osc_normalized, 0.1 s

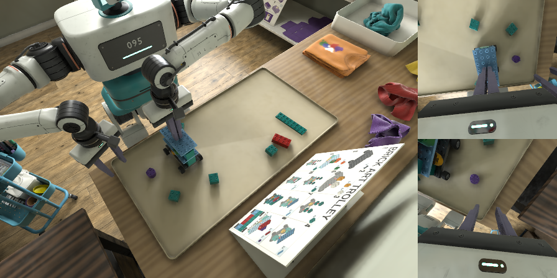R 340 -236 93, 0 0 -100, 43 -90 0, 48. L 388 -24 147, 0 0 -100, 8 -100 0, 3. Base. Camera 804 -149 761, -47 27 -84, 56 83 -5

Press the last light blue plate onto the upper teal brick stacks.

[0.000, 0.000, 0.000, 0.000, 0.000, 0.000, 0.24, 0.001, 0.000, 0.025, 0.000, 0.000, 0.000, 0.90, 0.000, 0.000, 0.000]
